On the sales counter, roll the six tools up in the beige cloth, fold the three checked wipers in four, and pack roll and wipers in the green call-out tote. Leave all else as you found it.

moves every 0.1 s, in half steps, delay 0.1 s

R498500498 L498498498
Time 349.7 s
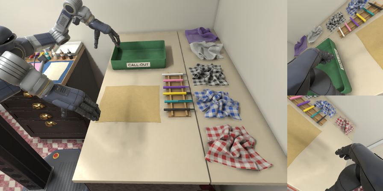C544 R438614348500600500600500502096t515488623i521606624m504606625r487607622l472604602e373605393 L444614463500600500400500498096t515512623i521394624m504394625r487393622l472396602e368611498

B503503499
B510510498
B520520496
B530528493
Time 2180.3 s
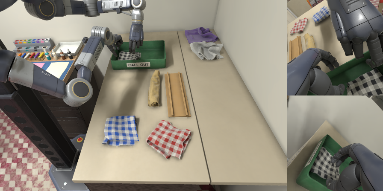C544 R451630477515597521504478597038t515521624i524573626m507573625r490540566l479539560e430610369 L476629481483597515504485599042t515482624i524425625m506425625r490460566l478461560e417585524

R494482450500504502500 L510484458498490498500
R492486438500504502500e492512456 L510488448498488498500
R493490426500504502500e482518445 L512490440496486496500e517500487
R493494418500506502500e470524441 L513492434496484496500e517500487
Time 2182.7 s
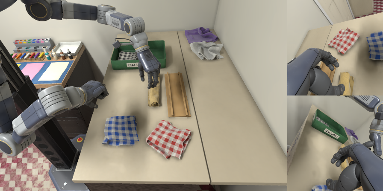C544 R446626372511596527535471589038t515520624i524573626m507573625r490540566l479539560e376632337 L495627398492600498441497581042t515482624i524425625m506425625r490460566l478461560e445583490

R497504422502510504500 L510510436500488496500
R497504424502510502500e491490474 L510510436500488496500
R497504424502508502500 L508512436500486496500
R497504424502508502500 L508510436500486496500
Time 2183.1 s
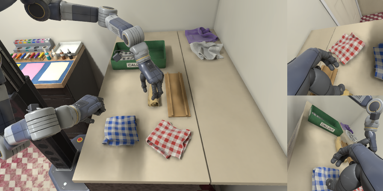C544 R446627355511595528542470586038t515520624i524573626m507573625r490540566l479539560e373631333 L498630383495600497433499574042t515482624i524425625m506425625r490460566l478461560e449582477

R497504426504510502500e487482461 L508510436500486496500
R497504430504510502500e484478457 L510510438498488496500
R496504438502508502500 L508510440498488496500
R498504448502506502500 L508512446500488496500
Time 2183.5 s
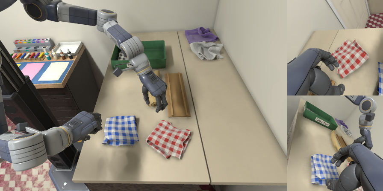C544 R446628338512595530549468581038t515520624i524573626m507573625r490540566l479539560e371628325 L501633369497600497426500567042t515482624i524425625m506425625r490460566l478461560e450581462

R500504460502506502500 L506514454500490496500
R499504466502504500500 L505516464500492498500
R499504470502504500500 L503518476500492498500
R497504472502504500500 L501518484e493498472
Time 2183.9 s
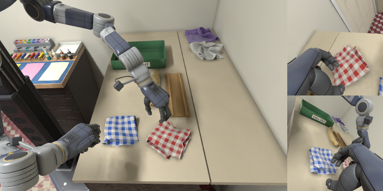C544 R446629327512594532552467579038t515520624i524573626m507573625r490540566l479539560e370625321 L503637358499600497421501561042t515482624i524425625m506425625r490460566l478461560e448581447

R497504474502504500500 L500518488500496498500
R499504474502504500500 L500518492500496498500
R499502476502504500500 L498518492
R499502482 L498514494500498498500
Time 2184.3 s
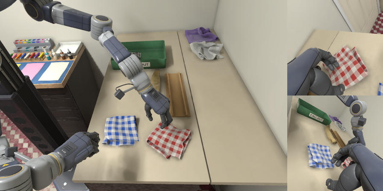C544 R446630322512593533554466576038t515520624i524573626m507573625r490540566l479539560e370624319 L504641356500600497419501559042t515482624i524425625m506425625r490460566l478461560e447581444

R498502488500502500500 L498508496
R498500494 L498506500500498500500
R498498498 L498502502
hold
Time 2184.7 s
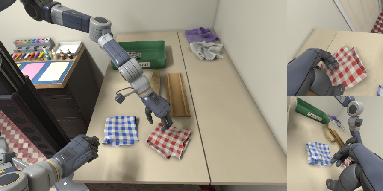C544 R446631319513593534555465576038t515520624i524573626m507573625r490540566l479539560e370623318 L504644355500600498419502558042t515482624i524425625m506425625r490460566l478461560e446582441

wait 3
R498498504
R498498506 L498498506
hold
hold
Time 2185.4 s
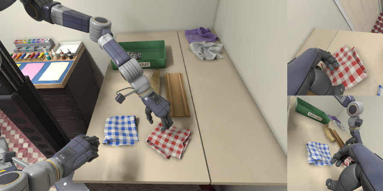C544 R446631319513593533555465576038t515520624i524573626m507573625r490540566l479539560e370623318 L504644355500600498419502558042t515482624i524425625m506425625r490460566l478461560e446582441

L496498504
hold
hold
L498500504
L498504504500500498500
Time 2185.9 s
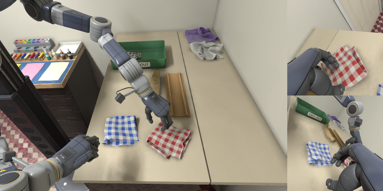C544 R446631319513593533555465576038t515520624i524573626m507573625r490540566l479539560e370623318 L504644355500600498419502558042t515482624i524425625m506425625r490460566l478461560e446582442

L498506504498500498500
L496508504498500498500
L496510504498500496500
L498508504
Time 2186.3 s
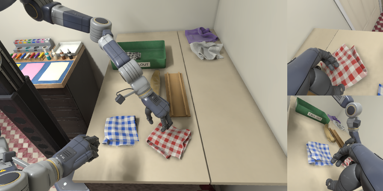C544 R446631319513593533555465576038t515520624i524573626m507573625r490540566l479539560e370623318 L504645355501600497419503558042t515482624i524425625m506425625r490460566l478461560e446583442

L498508506498500498500
L496510506496500498500
L496510504496500496500
L498510504
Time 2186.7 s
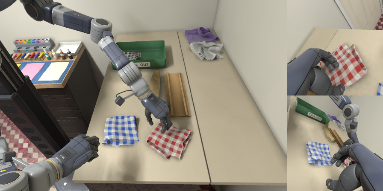C544 R446631319513593533555465576038t515520624i524573626m507573625r490540566l479539560e370623318 L504648356503600495419506558042t515482624i524425625m506425625r490460566l478461560e446585444

L498510504498500498500
L498508504498500498500
L498508506498500496500
L496510506
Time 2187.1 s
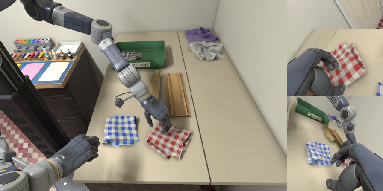C544 R446631319513593533555465576038t515520624i524573626m507573625r490540566l479539560e370623318 L504650356506600494419508558042t515482624i524425625m506425625r490460566l478461560e445587445

L496510504498500498500
L498508502
L498508504
L496508502
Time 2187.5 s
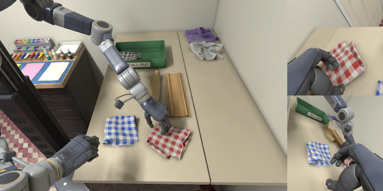C544 R446631319513593533555465576038t515520624i524573626m507573625r490540566l479539560e370623318 L504653356507599493419510558042t515482624i524425625m506425625r490460566l478461560e445589445

L498508502
L498508502
L498506504
L498506504
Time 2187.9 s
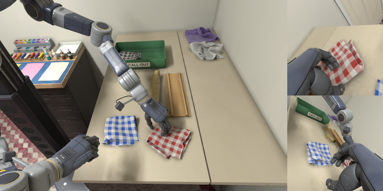C544 R446631319513593533555465576038t515520624i524573626m507573625r490540566l479539560e370623318 L504655356507599493419510558042t515482624i524425625m506425625r490460566l478461560e444589445

L498506504
hold
L498500502
L498500502
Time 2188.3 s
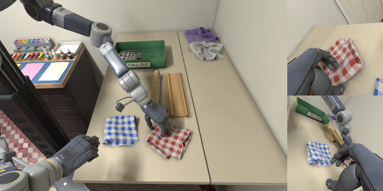C544 R446631319513593533555465576038t515520624i524573626m507573625r490540566l479539560e370623318 L504657357507599493419510558042t515482624i524425625m506425625r490460566l478461560e444590445

hold
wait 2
L498500502
L498502502
L496504502
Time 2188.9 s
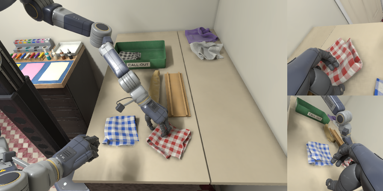C544 R446631319513593533555465576038t515520624i524573626m507573625r490540566l479539560e370623318 L504657356507599493419510558042t515482624i524425625m506425625r490460566l478461560e444590444

hold
hold
L498504502
L498504502500500498500
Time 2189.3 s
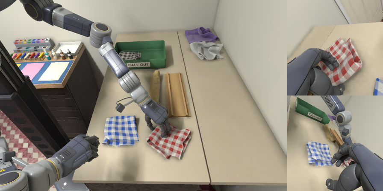C544 R446631319513593533555465576038t515520624i524573626m507573625r490540566l479539560e370623318 L504657356507599493419510558042t515481624i524425625m506425625r490460566l478461560e444590444

hold
hold
Lt500500501
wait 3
Lt500501500
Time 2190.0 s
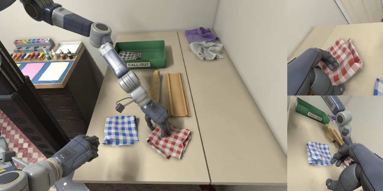C544 R446631319513593533555465576038t515520624i524573626m507573625r490540566l479539560e370623318 L504657356508599493419510558042t515481625i524425625m506425625r490460566l478461560e444590444

L498504502500500500500
hold
L498504502502500502500
hold
L498504504
